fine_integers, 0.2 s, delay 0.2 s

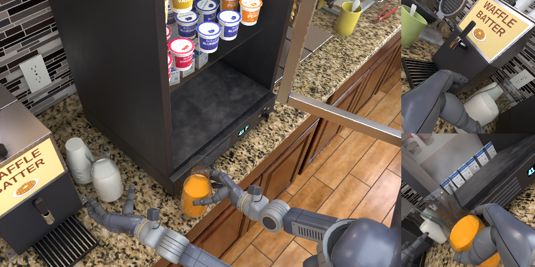R 503 165 107, 67 69 -27, 72 -70 -1, 77, tips 16 4 124, 21 95 125, 4 95 125, -12 94 122, -27 90 109. L 655 351 123, 89 -44 -14, -44 -90 0, 96, tips 15 12 123, 21 -106 124, 4 -106 125, -13 -107 122, -28 -104 102. Camera 118 587 1051, 43 -48 -77, -73 -69 2
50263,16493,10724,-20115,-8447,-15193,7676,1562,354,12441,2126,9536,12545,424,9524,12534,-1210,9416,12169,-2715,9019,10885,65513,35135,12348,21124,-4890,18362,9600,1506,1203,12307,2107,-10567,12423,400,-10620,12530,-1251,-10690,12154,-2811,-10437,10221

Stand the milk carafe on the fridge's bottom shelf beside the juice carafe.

50290,16385,10536,-20186,-8534,-15178,6172,1092,4453,11729,2071,7234,12615,529,8143,12431,-1226,8757,12242,-2740,9147,10878,66396,34711,12158,21130,-4896,18362,9600,1506,1203,12307,2107,-10566,12423,400,-10620,12530,-1251,-10691,12154,-2811,-10437,10222
